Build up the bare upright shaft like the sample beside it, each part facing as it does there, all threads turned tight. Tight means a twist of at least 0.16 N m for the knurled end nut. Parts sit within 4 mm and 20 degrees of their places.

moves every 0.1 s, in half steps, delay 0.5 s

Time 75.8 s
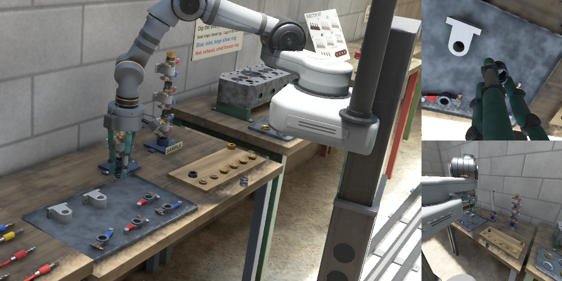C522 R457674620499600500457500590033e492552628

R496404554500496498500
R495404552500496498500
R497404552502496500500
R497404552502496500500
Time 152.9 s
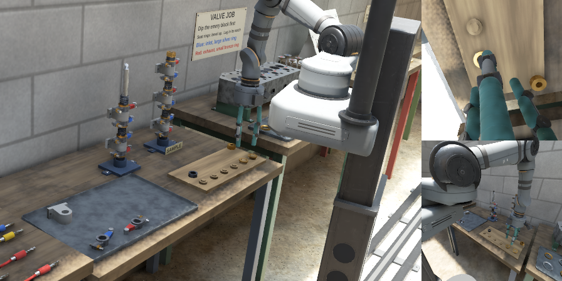C522 R551681711504600491401504509056e561550703

R498550496
R498540500
R500524500
hold
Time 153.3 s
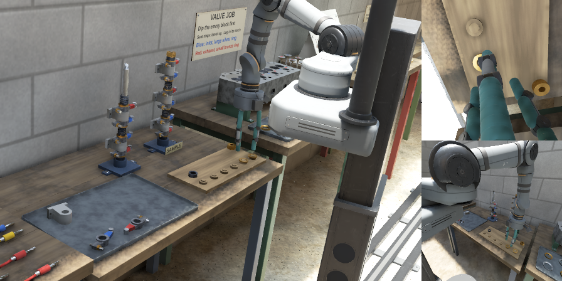C522 R552686711504600492400504508056e559555704

hold
R500500500500500500482
hold
hold
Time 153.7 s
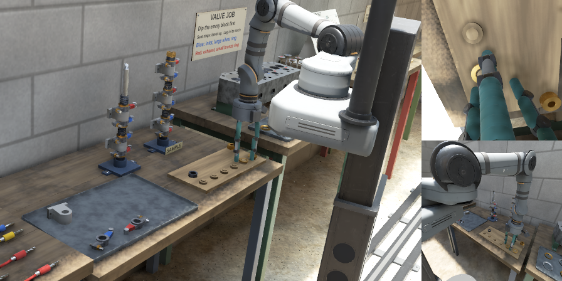C522 R552694710504600492400504508056e558562706

hold
hold
hold
R500496500
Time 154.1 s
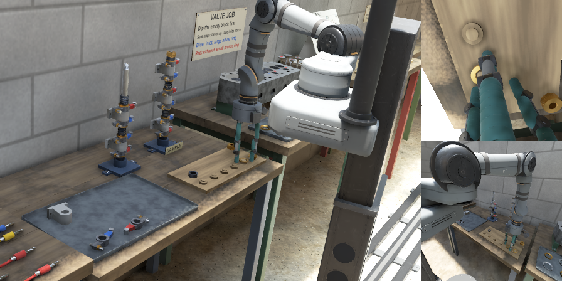C522 R552695710504600492400504508052e558563706

R498472498500502500500
R492446497500504500500
R473432491500512500500
R452428483500522500500
R436428477500530500500
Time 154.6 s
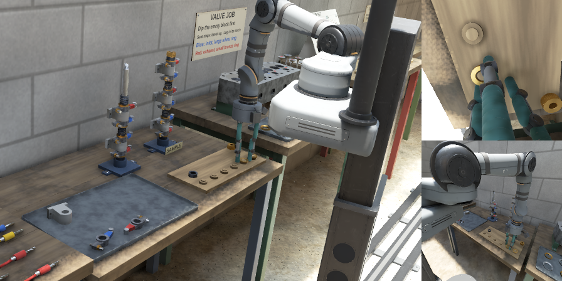C522 R552695710504600492400504508040e558563706

R428428476500536500500
R424426474500538500500e472442455
R422424474500538500500
R422424472500538500500
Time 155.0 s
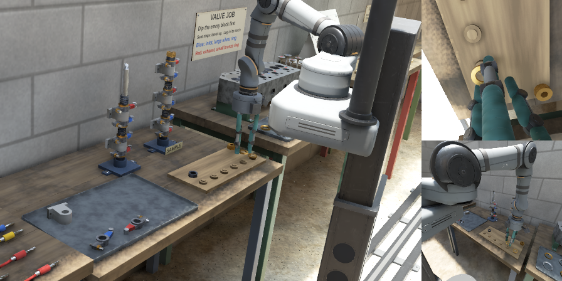C522 R549685709503600493401504512040e557554703

R422424472500536500500
R422426472500536500500
R422426474500538500500
R422426472498538500500
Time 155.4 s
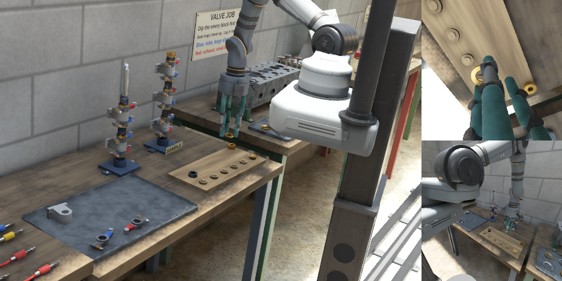C522 R534668704501600493407503537040e551540694

R420424472498536502500
R420426472500536502500
R422426472500536502500
R422426472498536500500
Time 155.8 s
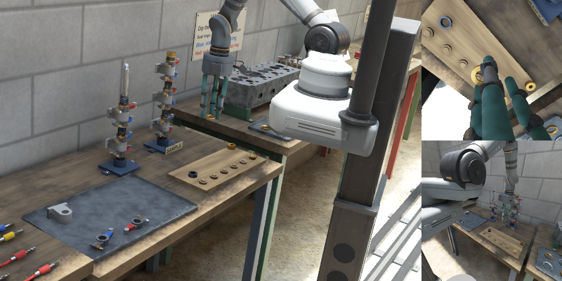C522 R515650698499600494423503564040e544526682

R422426472498538500500
R421426470500536502500
R421426470500536502500
R423426470498536502500
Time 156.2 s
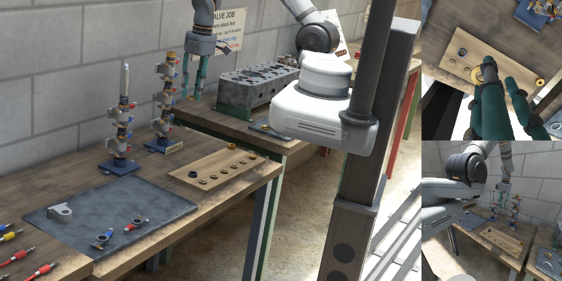C522 R501635692497600495441503581040e541521676

R420430472498536502500
R414440475500534502500
R410450477500532502500
R419468482498526502500
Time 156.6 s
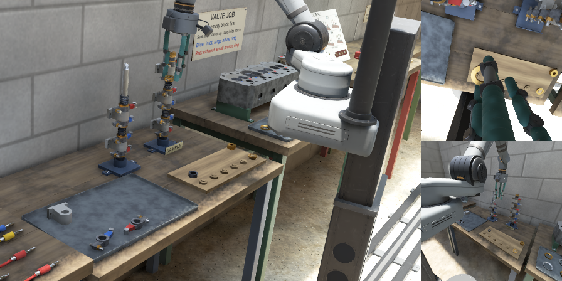C522 R482616685495600495469503595040e534517668

R437484489498518500500
R466496496500510500500
R490500501
R500500502
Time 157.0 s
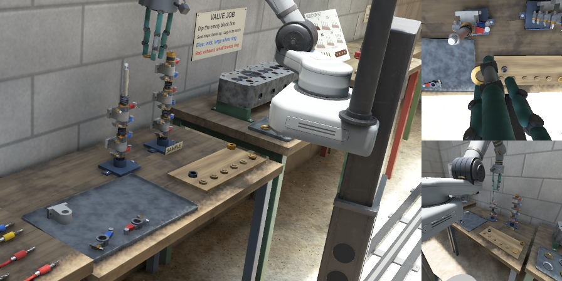C522 R466603680493600496493504600040e526518664

hold
R500504500
R500518500
R502532500
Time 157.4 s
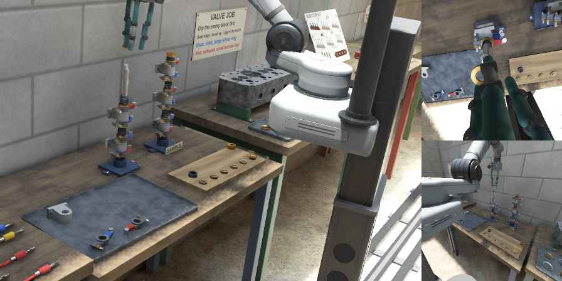C522 R453598677493600496508504600040e514523661

R504544500502500500500e505512507
R502548500
R502542500
R500532500
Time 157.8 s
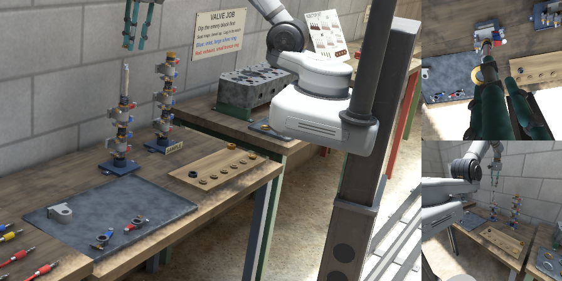C522 R453599677492600496508504600040e515523662

R500518500
hold
hold
hold
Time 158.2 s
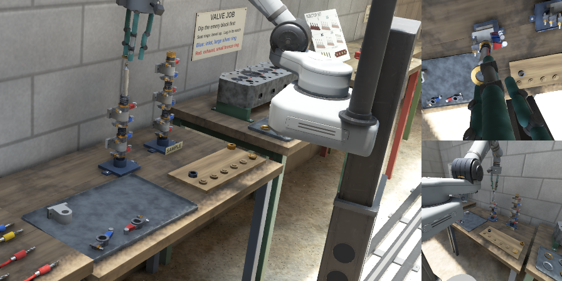C522 R453609677493600497508503600040e515526663

R500508500
R500518500
R500522500
R500522500
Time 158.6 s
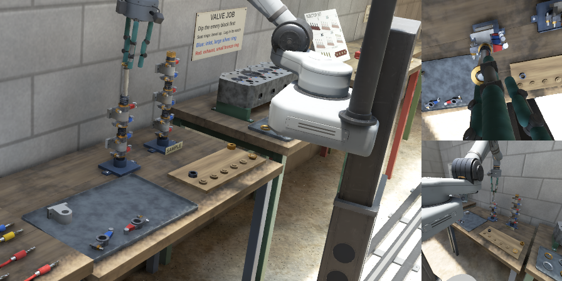C522 R454612677493600497508503600040e515526663

R500526500
R500534500
R500544500
R498552500
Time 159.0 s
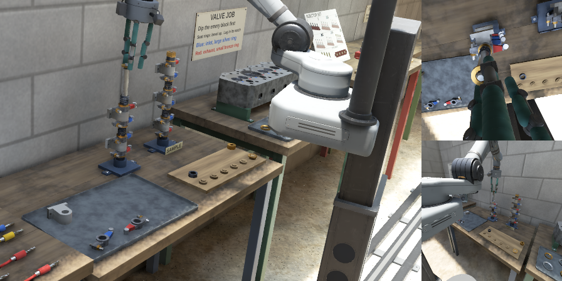C522 R454614677493600497508503600040e514527663

R500560500
R500560500
R500542500
R500518500
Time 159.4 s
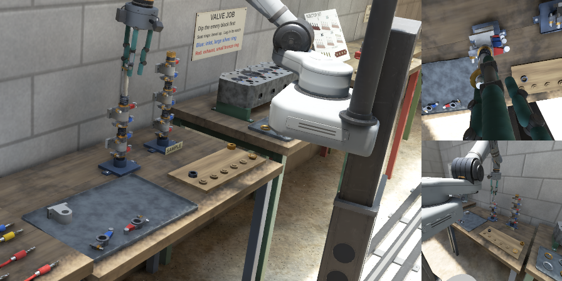C522 R454621677492600497508503600039e513530664

hold
hold
R500500500500500500517
hold
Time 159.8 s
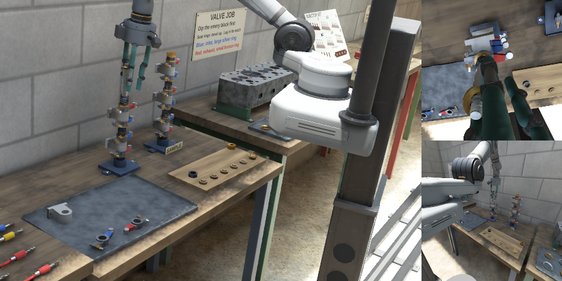C522 R454633677493600497508503600038e510535665

hold
hold
hold
hold
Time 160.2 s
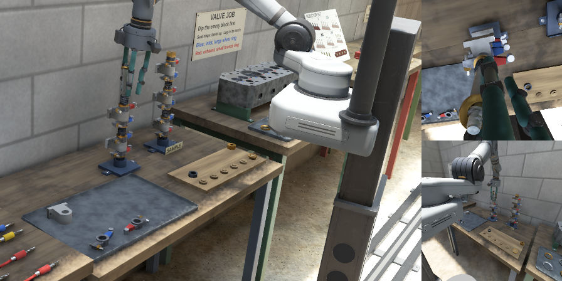C522 R454634677492600497508503600039e510535665

R502490500
R506470503
R519458508
R540462520
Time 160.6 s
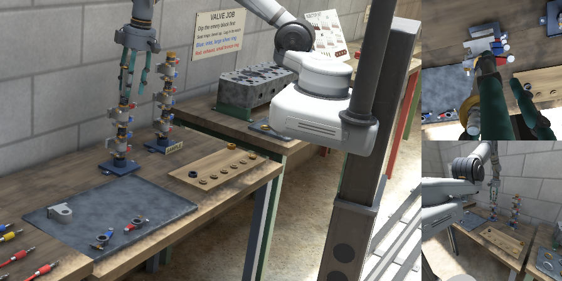C522 R453634677493600497508503600055e510535665

R554472526
R552482525
R535490516
R515496508
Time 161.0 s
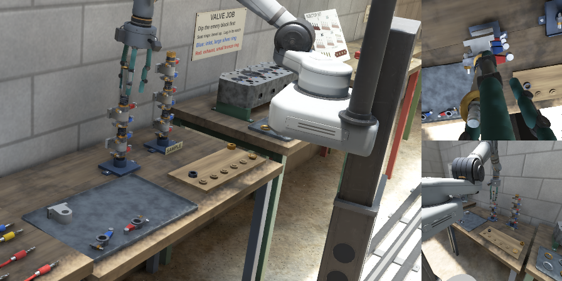C522 R454630677492600497508503600055e513531665

R502500500
hold
hold
R512482483508496499500
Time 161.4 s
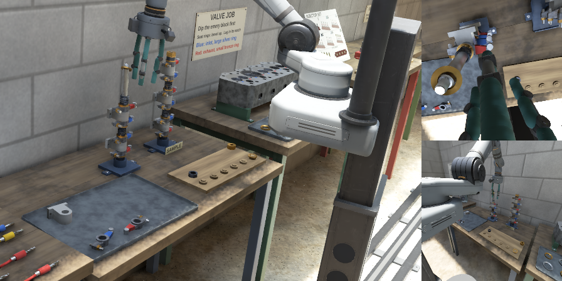C522 R465624682492600497508503600055e522525668

R520460464516490500500
R505434450516482504500
R481420452509478509500
R451424471497478514500
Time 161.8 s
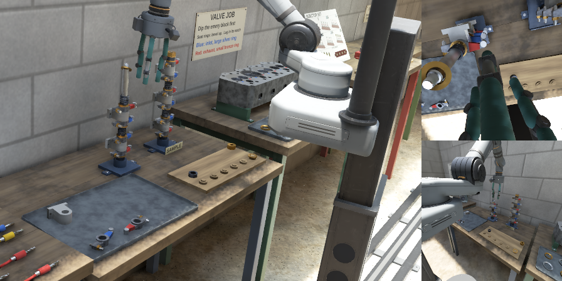C522 R466624683492600497508503600055e522525668

R429440491486480517500
R436470501484486514500
R456498501489490511500
R478506500
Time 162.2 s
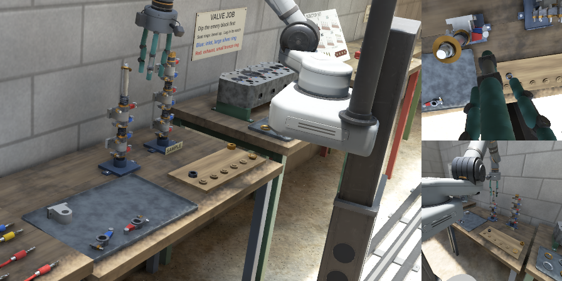C522 R468616676491599505500495600055e527519661

hold
R498500500
hold
R498504502
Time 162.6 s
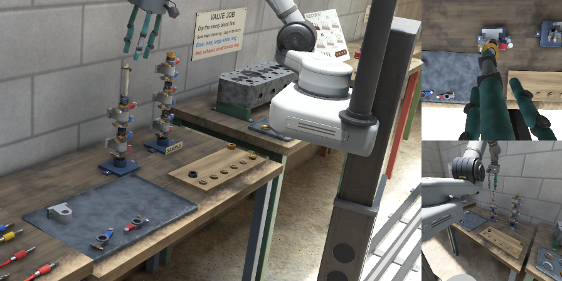C522 R456603672480598497486500599055e526518661

R494524499
R488544499502500500500
R490550499
R494544497
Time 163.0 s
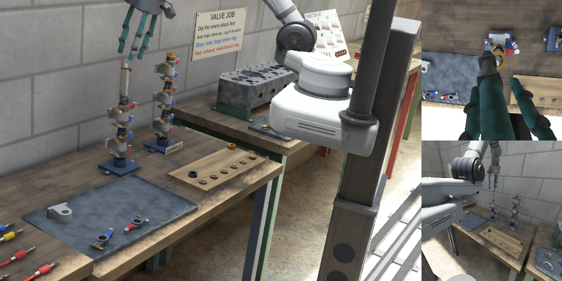C522 R453604672478597495484502599055e525519662

R500524500500500500500
R502506500
hold
hold
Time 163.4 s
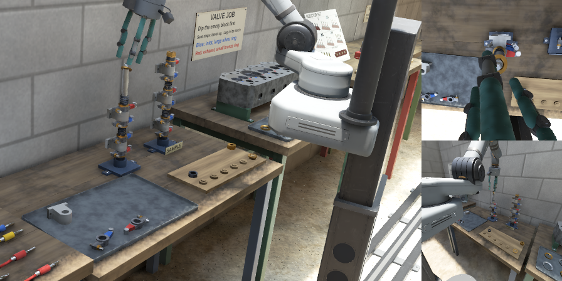C522 R451609672478597495484501599055e523521662

R500500500500500500483
hold
hold
hold
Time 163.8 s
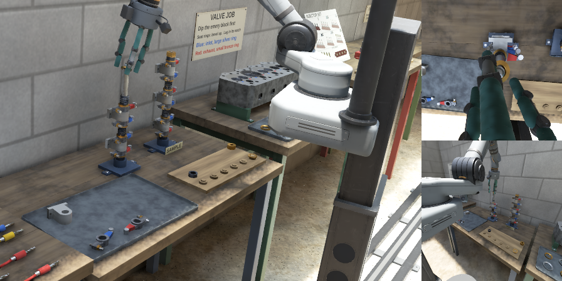C522 R451615672478597495484501599055e521523662

hold
hold
R500498500
R500482500502500500500
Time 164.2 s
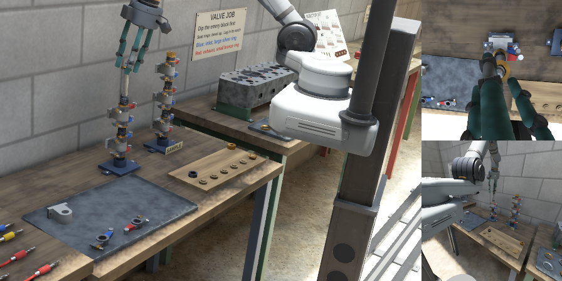C522 R451615672478597495484501599046e521523662

R500464500504498498500
R500462498512498497500
R498470498523498496500
R499478494528496497500
R498480496533494495500
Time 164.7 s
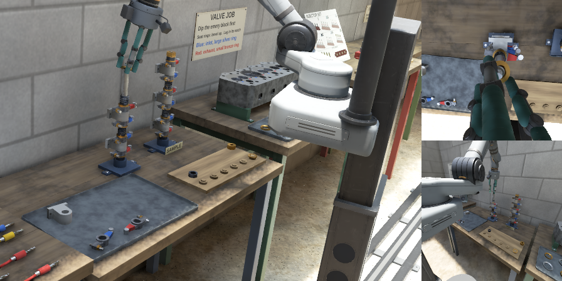C522 R451614672478597496484501599040e521523662

R498482498535496494500
R498484498535496494500e488502459
R498484498535496494500
R500484500535496494500
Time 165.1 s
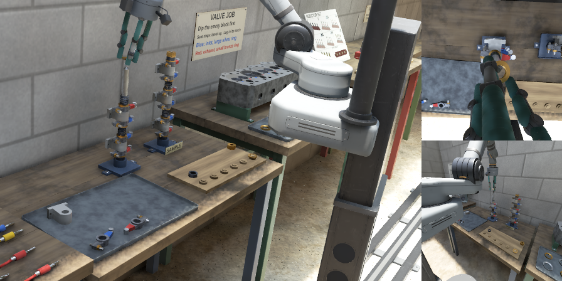C522 R451607672480597509482487597040e522519656

R500488498529496495500
R498492498521498496500
R500496500
R502498502502500498500
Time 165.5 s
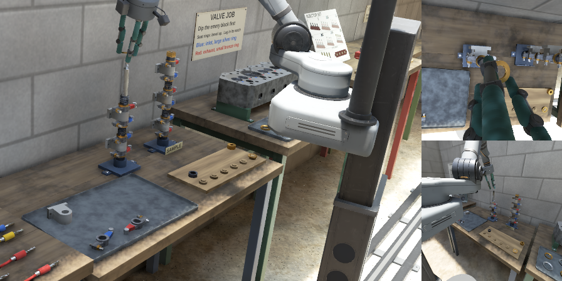C522 R450603671482594531478466591040e520518649

R502500502
hold
hold
hold
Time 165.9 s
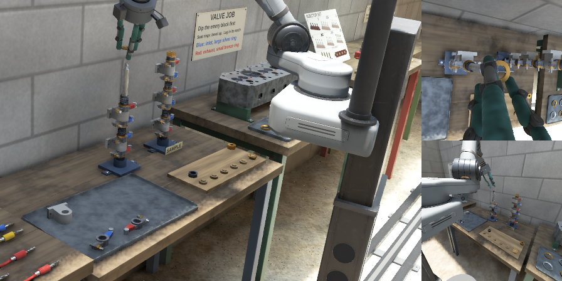C522 R450600671484587547474450583040e518518642

hold
R502516500500500504500
R502534498497500506500
R502544500497500508500
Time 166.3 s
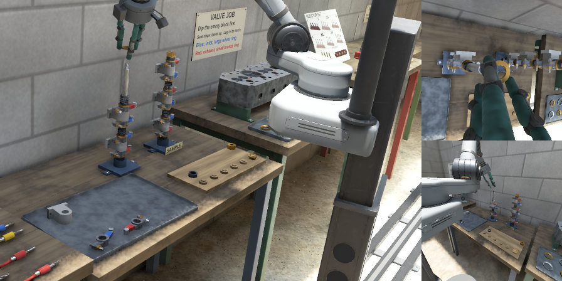C522 R450600671485587547474450583040e517518642

R502546500497500508500
R502542500
R500532498
R498518498
hold
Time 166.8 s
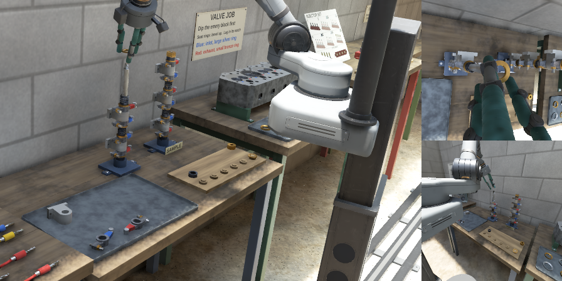C522 R450605671483587547476450583040e518520642

hold
hold
hold
R500500500
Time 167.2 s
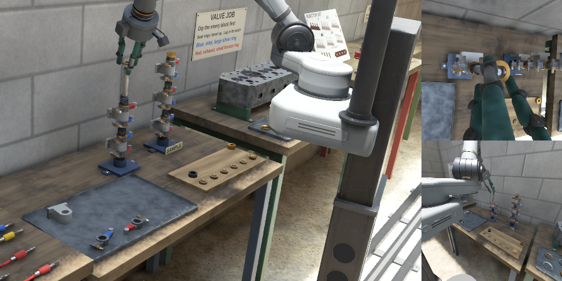C522 R451613671480586546477450584040e517521643

R500502500
R500506500
hold
hold
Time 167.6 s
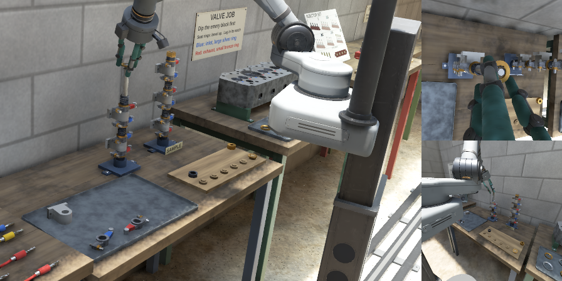C522 R451614671480587546477450584040e517522643

hold
R500502502
R498506502
hold
hold
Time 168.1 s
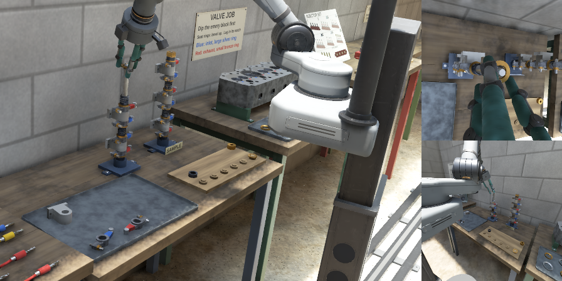C522 R451615671480587546477450584040e517522643

hold
R500512500
R500524500
R500532500
R498536500
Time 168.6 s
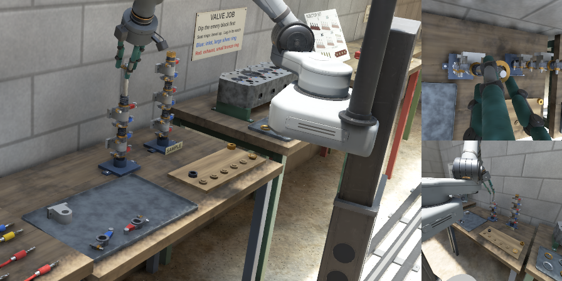C522 R450615672480587546477450584040e516523643

R498546500
R500552502
R502556500
R502558498
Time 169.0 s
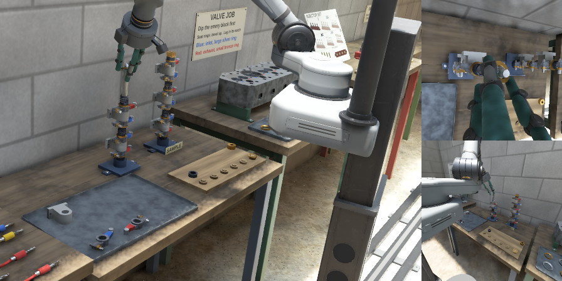C522 R451618671480587546477450584040e516524643

R500546500
R498528500
R500512498
hold
